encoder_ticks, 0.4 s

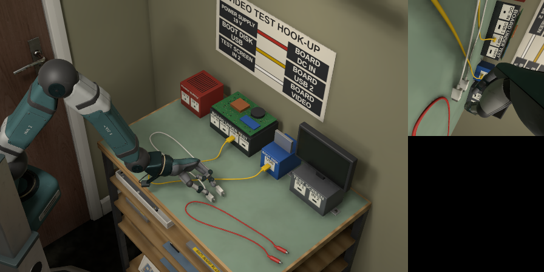R joints 64 28 129 -45 -72, 282 -523 48, -23 -85 -48, 97 -26 0, 11, tips 15 29 124, 15 65 125, 7 44 74. Torso joints 571. Base. Camera -802 -910 1382, 67 25 -70, 34 -94 0
2779,2367,3521,1540,1232,11,15,29,124,15,65,125,7,44,74,571,0,0,2048

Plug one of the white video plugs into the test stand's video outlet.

2781,2418,3511,1499,1230,10,15,29,124,15,65,125,7,44,74,571,0,0,2048
